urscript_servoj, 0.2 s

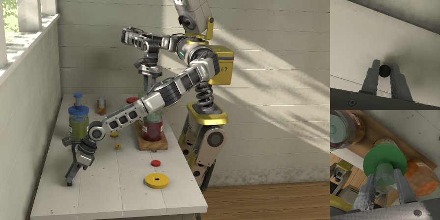R joints 96 15 -88 125 -83 89 63, 264 -2 233, 0 0 -100, 72 -69 0, 31. L joints 74 45 -106 45 -82 33 7, 623 461 35, 50 6 -86, 11 -99 0, 19. Torso joints 457. Base. Camera 518 1670 750, -19 -92 -34, -98 18 5
servoj([1.6747, 0.2637, -1.5414, 2.1738, -1.4568, 1.5605, 1.1025]) # right
rq_move(182) # right
servoj([1.2915, 0.7921, -1.8552, 0.7810, -1.4301, 0.5687, 0.1273]) # left
rq_move(211) # left
set_torso([0.457])
set_base([0.000, 0.000, 0.0000])

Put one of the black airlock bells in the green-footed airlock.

servoj([1.6773, 0.2639, -1.5379, 2.1723, -1.4519, 1.5629, 1.1011]) # right
rq_move(155) # right
servoj([1.3324, 0.8314, -1.8568, 0.8448, -1.4441, 0.5948, 0.1185]) # left
rq_move(221) # left
set_base([0.000, 0.000, 0.0001])
